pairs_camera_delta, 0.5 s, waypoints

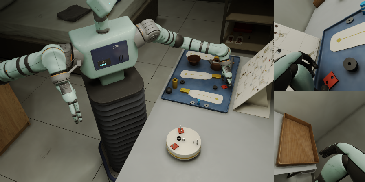R -218 70 929, 10 73 67, 37 60 -71, 81, tips 13 -10 103, 18 89 104, 3 90 105. L 550 -47 1607, 10 73 67, -29 -63 72, 27, tips 13 -12 91, 13 -66 92, 5 -37 62. Base. Camera 1938, -10 -73 -67

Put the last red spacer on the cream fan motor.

R: position x=+0 y=+0 z=+0 rotation rx=+0.0 ry=+0.1 rz=-0.1 | L: position x=+1 y=+17 z=+18 rotation rx=+0.1 ry=+0.7 rz=+0.8 grip=-1 thumb thumb_x=+0 thumb_y=-2 thumb_z=+0 index index_x=+0 index_y=+1 index_z=+0 middle middle_x=+0 middle_y=+0 middle_z=+0 | base forward=+0 left=+0 turn_left=+0.0
